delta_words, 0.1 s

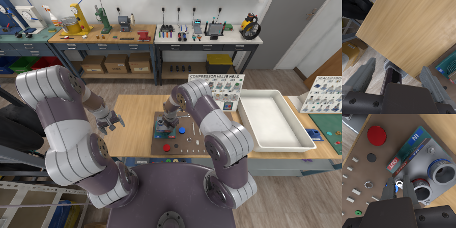R -1 733 401, 1 100 -1, -76 1 65, 18. L -330 646 350, 0 100 1, 87 0 49, 94. Base. Head 0 55. Camera 861, 0 82 57, 100 0 0

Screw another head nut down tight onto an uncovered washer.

R right 0 ccw 26 L right 0 B500500500 E500500
